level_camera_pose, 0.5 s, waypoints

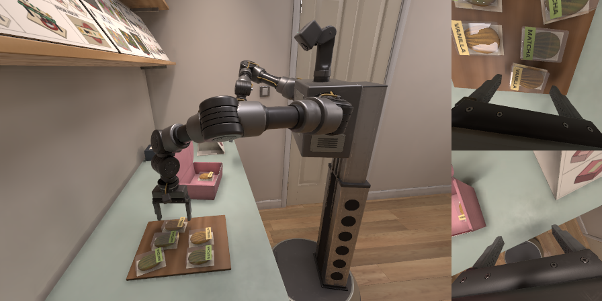R 22 390 1183, -26 97 5, 17 0 98, 99. L -210 496 615, 0 100 -1, -100 0 7, 99. Base. Camera 552, -2 37 93, 100 5 0
R505598546474597505517500598099 L447624404500600499400500507099 B500500500

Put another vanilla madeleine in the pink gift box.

R505598546475597505517500598099 L446632404500600500400500503099
